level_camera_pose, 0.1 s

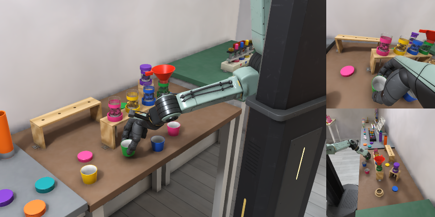R -111 680 1010, -39 92 -9, -23 -1 97, 44, tips 20 24 149, 31 86 150, 8 87 150, -13 51 67. Camera 733, 1 47 89, 100 -2 0
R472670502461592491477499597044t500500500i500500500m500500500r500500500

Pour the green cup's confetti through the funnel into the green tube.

R472674503459591491478499597029t501510499i499496499m500494498
